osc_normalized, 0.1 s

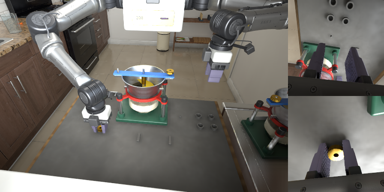R 549 -166 26, 0 0 -100, 0 100 0, 25. L 447 242 236, 0 0 -100, 100 2 0, 38. Base. Camera 1001 64 549, -79 -9 -61, -12 99 0

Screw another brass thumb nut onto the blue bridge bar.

[0.003, -0.003, 0.021, 0.000, 0.000, 0.000, 0.98, -0.006, -0.025, 0.006, 0.000, 0.000, 0.000, 0.18, 0.000, 0.000, 0.000]
